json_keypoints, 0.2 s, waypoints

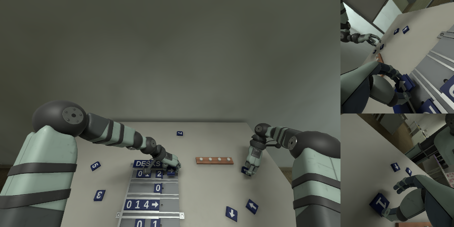R 457 -391 49, 0 0 -100, -87 50 0, 47, tips 12 10 105, 20 69 105, 5 69 106, -8 34 55. L 432 5 55, -1 -1 -100, -1 100 -1, 32, tips 13 -16 104, 20 -61 106, 6 -60 106, -8 -36 47. Base. Camera 141 1 641, 78 2 -62, 3 -100 0
{"right": {"points": [457.1, -390.9, 169.5, 486.0, -407.4, 49.4, 427.8, -374.1, 49.5], "thumb": [12.5, 9.5, 104.6], "index": [19.8, 69.2, 105.4], "middle": [5.1, 69.2, 105.7], "ring": [-8.2, 33.5, 55.2]}, "left": {"points": [433.4, 5.5, 174.6, 432.2, 30.9, 54.5, 432.8, -21.2, 54.7], "thumb": [12.6, -15.9, 104.4], "index": [19.5, -60.6, 105.7], "middle": [5.5, -60.4, 105.5], "ring": [-8.3, -35.7, 47.2]}, "base": [0.0, 0.0, 0.000]}

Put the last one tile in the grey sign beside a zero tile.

{"right": {"points": [457.1, -391.2, 169.4, 486.2, -407.7, 49.3, 427.6, -374.2, 49.5], "thumb": [12.3, 9.6, 104.6], "index": [19.8, 68.6, 105.4], "middle": [5.0, 68.5, 105.7], "ring": [-8.2, 33.5, 55.3]}, "left": {"points": [434.3, 5.6, 175.0, 433.0, 23.8, 54.9, 434.0, -14.1, 55.1], "thumb": [13.5, -31.1, 101.3], "index": [18.8, -53.0, 104.3], "middle": [5.2, -52.6, 103.4], "ring": [-8.3, -34.9, 47.9]}, "base": [0.1, -0.3, 0.000]}
